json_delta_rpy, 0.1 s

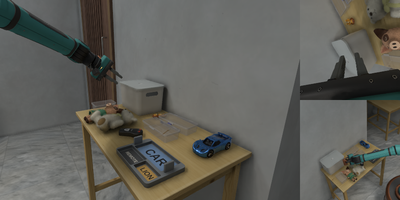R 707 -298 214, 41 -68 -61, -11 62 -77, 26. Base. Camera -204 -440 370, 96 -2 -28, -2 -100 1

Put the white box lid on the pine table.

{"arm": {"position": {"x": 9.5, "y": 5.2, "z": -5.8}, "rotation": {"roll": -3.6, "pitch": -0.9, "yaw": 0.6}}}
